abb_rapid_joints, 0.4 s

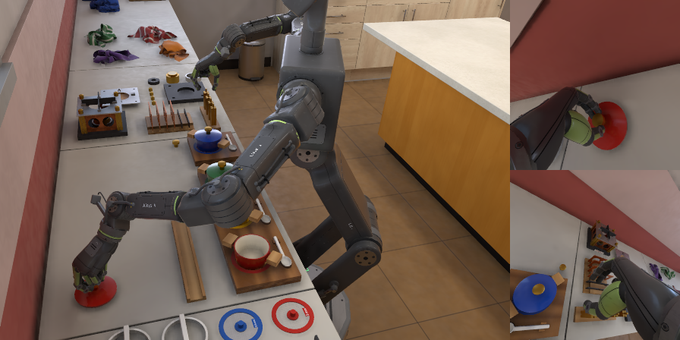R joints 35 91 -38 135 61 -62 51, 384 -333 228, -1 0 -100, 100 0 -1, 42, tips 15 18 124, 23 75 125, 6 76 125, -10 40 66, -22 39 60. L joints 56 62 -78 82 37 -64 89, 516 488 44, 0 0 -100, -60 -80 0, 19, tips 16 -28 124, 24 -63 125, 6 -62 125, -10 -40 59, -21 -40 53. Torso joints 457. Base. Camera 70 1233 936, 6 -83 -56, -99 -10 4
T_ROB_R: MoveAbsJ [35.2,91.2,-38.1,134.5,61.2,-62.0,51.3], vmax, fine, tool0;
T_ROB_R: g_MoveTo 42.0;
T_ROB_R: Set_thumb [14.8,18.4,124.2];
T_ROB_R: Set_index [23.5,75.2,125.1];
T_ROB_R: Set_middle [6.0,75.6,125.4];
T_ROB_R: Set_ring [-10.1,40.3,65.7];
T_ROB_R: Set_little [-21.6,38.7,59.6];
T_ROB_L: MoveAbsJ [55.6,62.5,-77.8,82.0,37.1,-63.7,89.3], vmax, fine, tool0;
T_ROB_L: g_MoveTo 19.3;
T_ROB_L: Set_thumb [15.8,-28.3,124.1];
T_ROB_L: Set_index [23.9,-63.3,125.4];
T_ROB_L: Set_middle [6.1,-61.9,125.1];
T_ROB_L: Set_ring [-9.6,-40.2,58.5];
T_ROB_L: Set_little [-21.2,-39.6,53.0];
Set_torso [457.2];
Set_base [0.0,0.0,0.0];

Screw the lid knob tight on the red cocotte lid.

T_ROB_R: MoveAbsJ [35.2,91.0,-38.0,134.5,61.2,-62.3,51.3], vmax, fine, tool0;
T_ROB_R: g_MoveTo 42.2;
T_ROB_R: Set_thumb [14.9,18.3,124.2];
T_ROB_R: Set_index [23.6,76.1,125.1];
T_ROB_R: Set_middle [5.9,76.3,125.4];
T_ROB_R: Set_ring [-10.2,40.2,65.8];
T_ROB_R: Set_little [-21.3,38.7,59.6];
T_ROB_L: MoveAbsJ [55.6,70.0,-81.6,78.8,61.2,-31.7,35.3], vmax, fine, tool0;
T_ROB_L: g_MoveTo 4.7;
T_ROB_L: Set_thumb [16.6,-48.5,117.5];
T_ROB_L: Set_index [22.2,-53.2,122.4];
T_ROB_L: Set_middle [6.3,-52.6,121.5];
T_ROB_L: Set_ring [-10.6,-41.7,56.5];
T_ROB_L: Set_little [-21.1,-40.3,52.1];
Set_base [-0.1,-0.2,0.0];
